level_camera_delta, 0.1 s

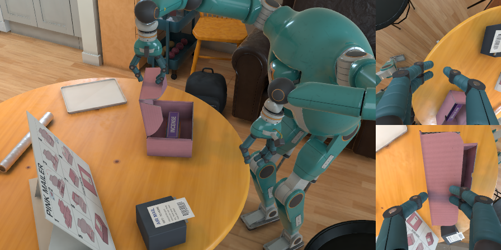R -101 724 1216, 2 100 1, 100 -2 -3, 41, tips 0 -30 145, 12 29 146, -12 29 146. L 225 810 915, -19 98 -7, -94 -21 -29, 19, tips 0 18 145, 12 -17 147, -12 -17 147. Base. Camera 970, 2 60 80, 100 -4 0

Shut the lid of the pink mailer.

R501524500500500500482t500512497i500490498m500490498 L500500500500500500499t500500500i500499500m500500500 B500500500
